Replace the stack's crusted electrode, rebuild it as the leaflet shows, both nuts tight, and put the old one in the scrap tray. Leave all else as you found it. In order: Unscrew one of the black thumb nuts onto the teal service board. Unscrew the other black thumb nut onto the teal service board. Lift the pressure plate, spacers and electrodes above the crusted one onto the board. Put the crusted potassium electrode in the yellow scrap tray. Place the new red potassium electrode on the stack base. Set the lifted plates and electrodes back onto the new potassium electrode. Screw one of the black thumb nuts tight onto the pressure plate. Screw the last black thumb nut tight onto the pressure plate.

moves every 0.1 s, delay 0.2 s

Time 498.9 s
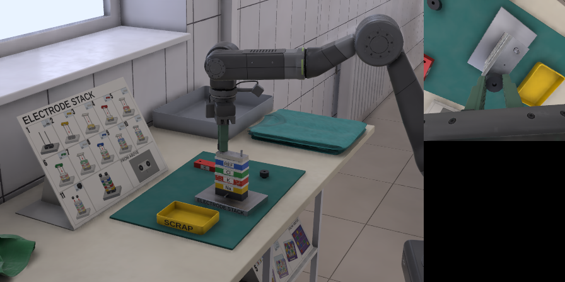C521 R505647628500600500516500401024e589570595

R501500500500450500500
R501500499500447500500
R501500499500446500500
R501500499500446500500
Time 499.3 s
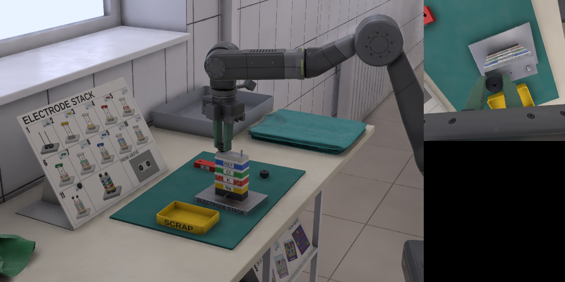C521 R505647628500600500575500434024e589570595

R501500499500446500500
R501500499500445500500
R501500499500445500500
R501500499500446500500
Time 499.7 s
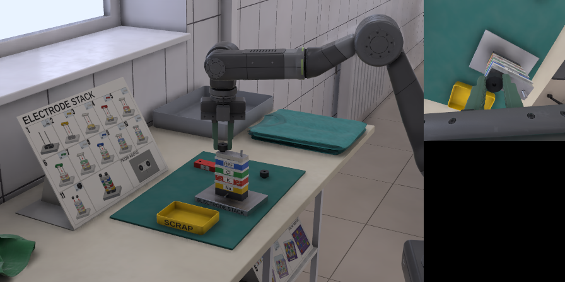C521 R504647628500600500599500510024e589570595

R501500499500446500500
R501500499500446500500
R501500499500446500500
R501500499500445500500
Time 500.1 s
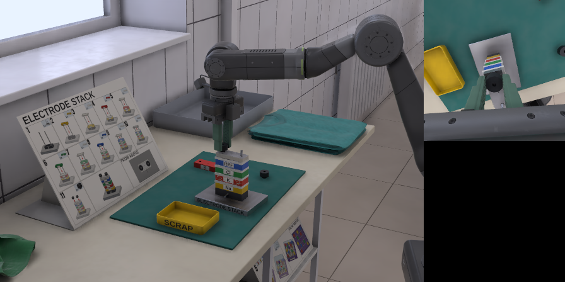C521 R504647628500600500559500581024e589570595

R501500499500445500500
R501500499500446500500
R501500500500446500500
R501500500500446500500
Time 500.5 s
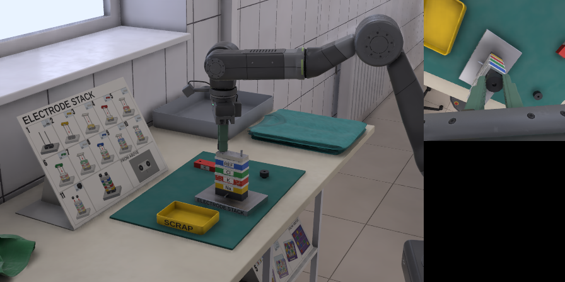C521 R504647628500600500480500598024e589570595

R501500500500446500500
R501500500500445500500
R501500500500445500500
R501500500500446500500
